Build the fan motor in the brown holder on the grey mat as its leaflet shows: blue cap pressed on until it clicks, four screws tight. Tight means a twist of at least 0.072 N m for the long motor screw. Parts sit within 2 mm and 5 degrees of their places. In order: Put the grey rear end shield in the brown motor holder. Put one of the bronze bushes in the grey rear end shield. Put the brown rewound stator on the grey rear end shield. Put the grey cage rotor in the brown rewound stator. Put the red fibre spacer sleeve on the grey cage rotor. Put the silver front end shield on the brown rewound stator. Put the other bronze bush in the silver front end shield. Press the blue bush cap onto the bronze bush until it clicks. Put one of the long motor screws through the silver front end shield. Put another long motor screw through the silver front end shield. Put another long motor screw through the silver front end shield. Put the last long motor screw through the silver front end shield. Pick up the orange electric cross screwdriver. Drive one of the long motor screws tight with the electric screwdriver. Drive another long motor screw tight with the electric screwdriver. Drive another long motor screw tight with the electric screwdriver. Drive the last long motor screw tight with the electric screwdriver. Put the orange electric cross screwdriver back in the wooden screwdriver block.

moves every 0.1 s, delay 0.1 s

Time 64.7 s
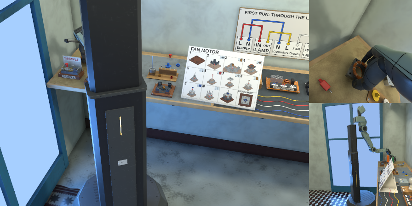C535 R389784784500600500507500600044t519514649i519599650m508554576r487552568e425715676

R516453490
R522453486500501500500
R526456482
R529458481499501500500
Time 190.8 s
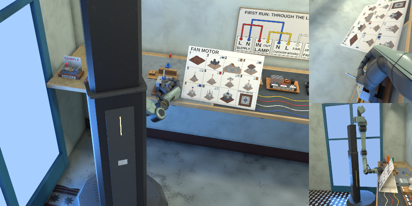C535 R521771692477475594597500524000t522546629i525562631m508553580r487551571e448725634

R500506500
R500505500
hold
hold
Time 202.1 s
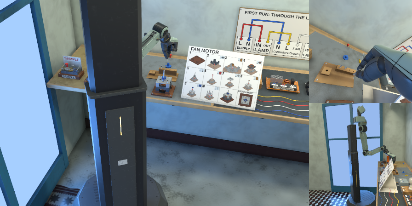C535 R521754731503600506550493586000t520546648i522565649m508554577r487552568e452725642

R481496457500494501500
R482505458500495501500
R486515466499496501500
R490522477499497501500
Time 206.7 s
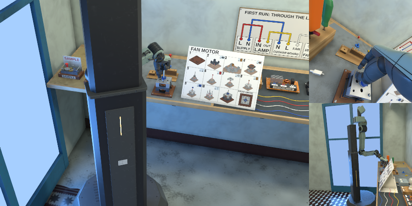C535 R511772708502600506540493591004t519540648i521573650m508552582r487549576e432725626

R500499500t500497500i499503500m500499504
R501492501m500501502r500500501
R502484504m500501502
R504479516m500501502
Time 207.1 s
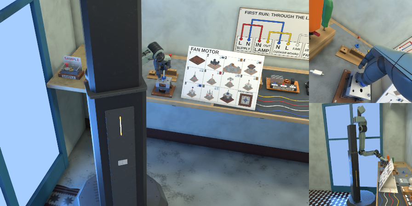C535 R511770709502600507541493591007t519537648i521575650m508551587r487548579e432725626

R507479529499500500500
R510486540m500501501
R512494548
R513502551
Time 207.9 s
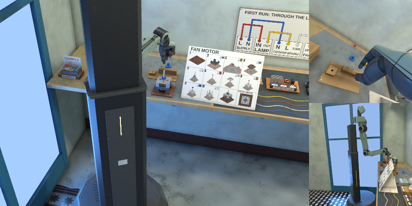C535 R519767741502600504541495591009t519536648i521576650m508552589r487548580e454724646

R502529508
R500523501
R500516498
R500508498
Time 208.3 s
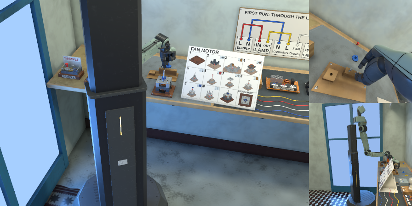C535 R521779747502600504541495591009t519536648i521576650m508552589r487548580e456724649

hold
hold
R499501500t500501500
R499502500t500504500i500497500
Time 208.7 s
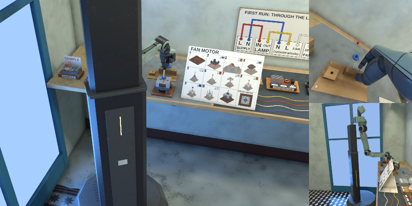C535 R521781747502600505541495591009t519536648i521576650m508552589r487548580e456724649

hold
Rt500504500i500496500
Rt500504500i500496500
Ri500496500
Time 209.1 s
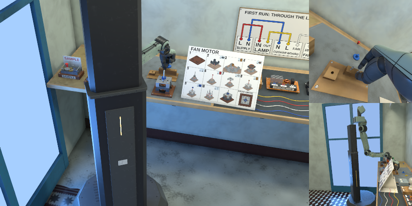C535 R521781747502600505541495591003t519541648i521573650m508552589r487548580e456724649

Rt500503500i500496500
Rt500503500i501496500
Rt500504500i501496500
Rt500500499i500499500
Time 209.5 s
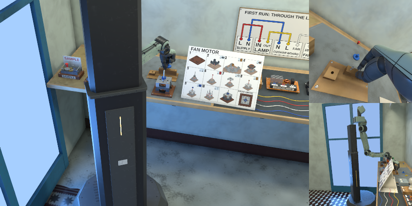C535 R521781747502600505541495591000t519544649i522569650m508552589r487548580e456724649

Rt500504499i500496499m500500499r500500499
Rt501507498i501493498m500499496r500500496
hold
Rm500500496r500500496
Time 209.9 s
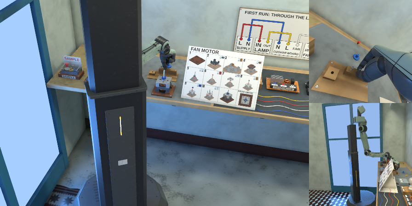C535 R521781747502600505541495591000t520547648i522566650m508552587r487549577e456724649

Rm500500496r500500497
Rm500500496r500500497
R500498500m500500496r500501497
R500492500
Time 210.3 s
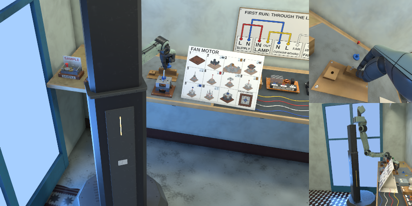C535 R521781747502600505541495591000t520547648i522566650m508552582r487549573e456724649

R500484500m500500497r500501497
R500473499
R500465498500499500500m500501498r500501498
R501459492500497500500
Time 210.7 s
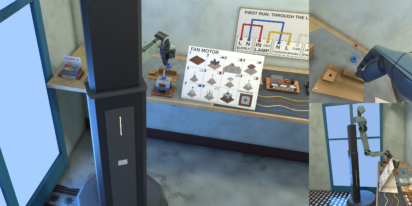C535 R521772747502600505541494591000t520547648i522566650m508552579r487550570e456724649

R502456484499496500500
R503461473499494500500m500501499r500501499
R504469463500491501500
R505481456500489501500
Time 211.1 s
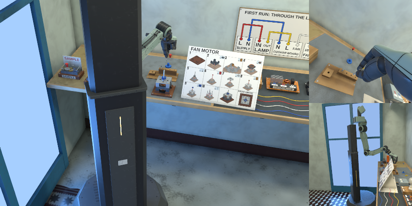C535 R521755738503600506534494594000t520547648i522566650m508553577r487551569e456724647

R506492452500488501500
R506503450500488501500
R506510453500489501500
R504517460499491501500
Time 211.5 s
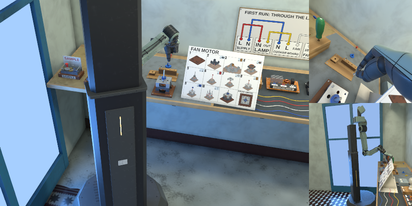C535 R524752717501600508517492598000t520547648i522566650m508554577r487551568e454725641

R504520469499492500500
R502519481499495500500
R501516490499498501500
R501509496
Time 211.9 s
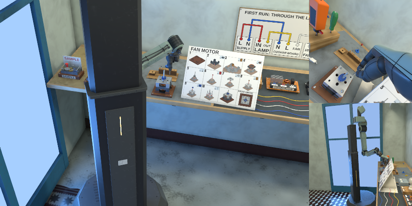C535 R525760705500600507508493599000t520547648i522566650m508554577r487551568e451725638

hold
hold
hold
hold
R500503501
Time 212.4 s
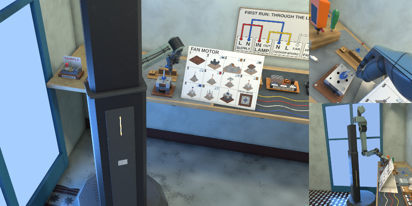C535 R525761705499600507508493599000t520547648i522566650m508554577r487551568e451725637

R499507501
R499506500
R500504500
R500503500
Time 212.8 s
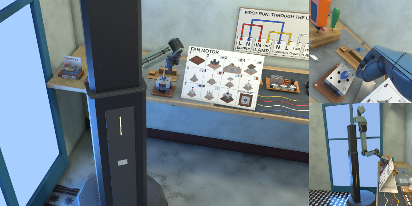C535 R525764705499600507508493599000t520547648i522566650m508554577r487551568e451725637

R500502500
R500503500
R500504500
hold
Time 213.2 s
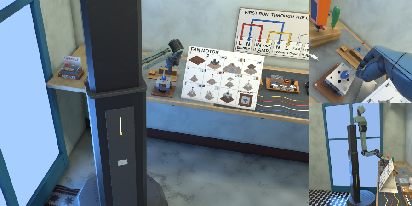C535 R525765705499600507507493599000t520547648i522566650m508554577r487551568e450725637

hold
hold
R500507500
R500513500
R499512500
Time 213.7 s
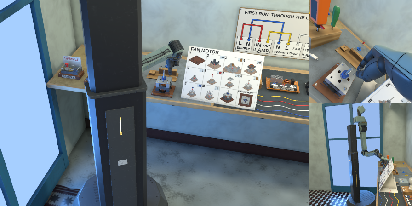C535 R525767705499600507508493599000t520547648i522566650m508554577r487551568e450725637

R500509500
R500507500
R500505500
hold
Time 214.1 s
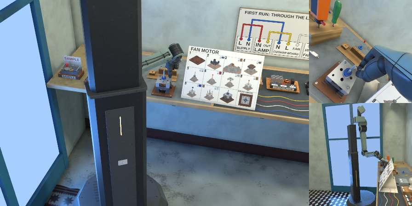C535 R525771705499600507507493599000t520547648i522566650m508554577r487551568e450725637

hold
hold
Rt501503499i500498499
Rt499500500i500499500
Rt500499500i500501500
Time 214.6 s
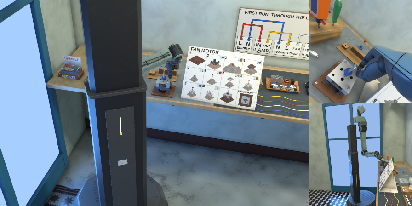C535 R525772705499600507508493599000t520547648i522566650m508554577r487551568e450725637

Rt500499500
Rt500499500i500501500
Rt500499500i500501500
Rt500495500i499505500m500500501r500500501
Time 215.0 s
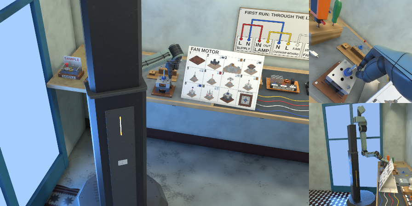C535 R525772705499600507508493599000t519545648i522567650m508554577r487551568e450725637

Rt500495500i499506500m500498504r500498505
Rm500498505r500497508
Rt500498500m500497506r500498508
Rm500500508r500499506
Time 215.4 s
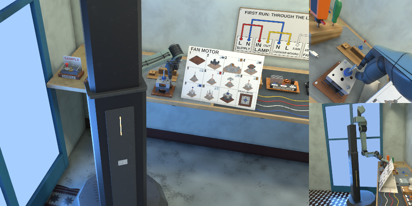C535 R525772705499600507508493599003t519540648i521573650m508552581r487549573e450725637

hold
R500495500t500497500i499502500
R500487500m499501502r500500501
R499477503501501500500i500502500
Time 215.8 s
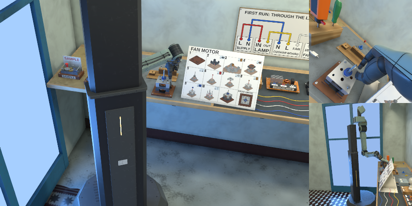C535 R525771705499600507508493599005t519539648i521574650m508552588r487548579e450725637

R497468508500503500500
R494467520500507500500
R491475535499511500500
R488488545499514500500
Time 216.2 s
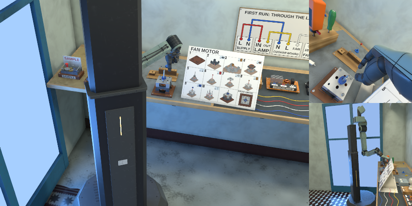C535 R523759709500600507513493599008t519537648i521576650m508553590r487548580e450725638

R487502549500516500500
R488515549500517499500
R488523546500516499500
R488529542501514499500
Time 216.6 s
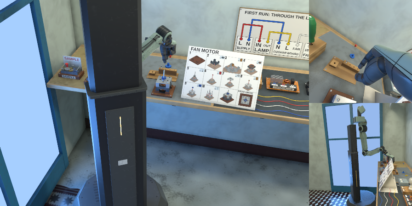C535 R519758730501600505536495593008t519537648i521576650m508553590r487548580e451725641

R490533538501513499500
R492534529501510499500
R495532518501506499500
R498526508
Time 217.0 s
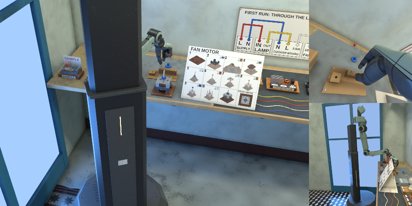C535 R514772747503600504553495584008t519537648i521576650m508553590r487548580e452725646

R500519501501501500500
R500512499
R500506499
hold
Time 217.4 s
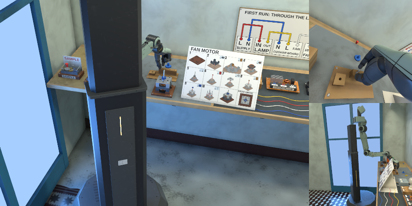C535 R514781749503600504556495583008t519537648i521576650m508553590r487548580e452724647

hold
hold
Rt500502500i500498500
Rt501503500i500496499m500500499r500500499
Rt501500500i500499500m501500500r500500501
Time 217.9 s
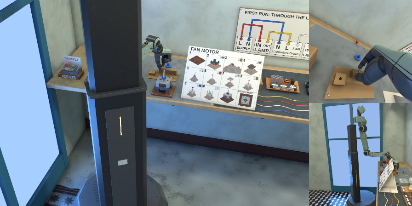C535 R514781749503600505556494583007t519538648i521575650m508553590r487548580e452725647

Rt500503500i500497500r500500501
Rt500503500i500497500
Ri501496500m499500500
Rt500503500i501496500r500500499
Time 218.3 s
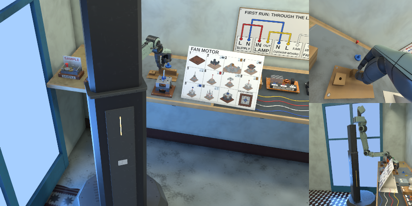C535 R514781749503600505556494583002t520541648i521571650m508553590r487548580e452725647

Rt500503500i501496500
Rt500503500i500496500
Rt500499500i499500500
Rt500503499i500497499m501500499r500500499
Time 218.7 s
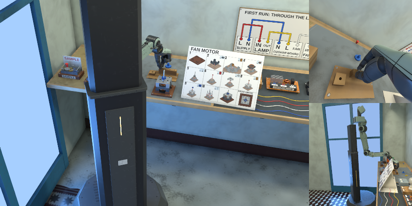C535 R514781749503600505556494583000t520543649i522568651m507552589r487548579e452725647

Rt500506498i501494498m501500496r500500496
hold
Rt501506498i501494498m500500496r500500496
Rt501504499m500500496r500500497
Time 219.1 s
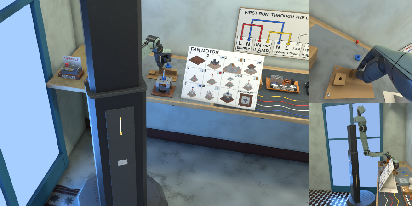C535 R514781749503600505556494583000t520545648i522565649m508553586r487548576e452725647

Rm500500496r500500497
Rm500500496r500501497
R500499500m500500496r500501497
R500497500t500504499m500500496r500501497
